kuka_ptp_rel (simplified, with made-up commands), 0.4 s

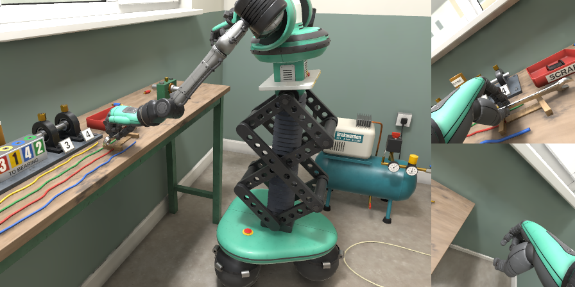R joints 129 103 -117 138 -122 69 -130, 418 -348 966, 6 -1 -100, 98 -17 6, 17, tips 15 24 125, 15 69 125, 6 44 75, -10 40 66, -21 39 60. L joints 58 111 -101 100 -112 -31 -150, 378 573 839, 53 -10 -85, -85 -13 -51, 0, tips 14 -39 124, 22 -53 125, 6 -55 125, -10 -43 56, -22 -42 51. Torso joints 231. Base. Camera -233 1350 1227, 33 -85 -40, -93 -36 1

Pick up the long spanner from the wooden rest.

R: PTP_REL {A1 0.00, A2 -0.09, A3 -0.01, A4 -0.01, A5 -0.01, A6 0.02, A7 0.07}
R: GRIP(16.6)
L: PTP_REL {A1 0.07, A2 -1.85, A3 -1.62, A4 -1.67, A5 1.18, A6 -1.62, A7 -1.31}
L: SET_thumb({thumb_x 1.0, thumb_y -0.3, thumb_z -0.5})
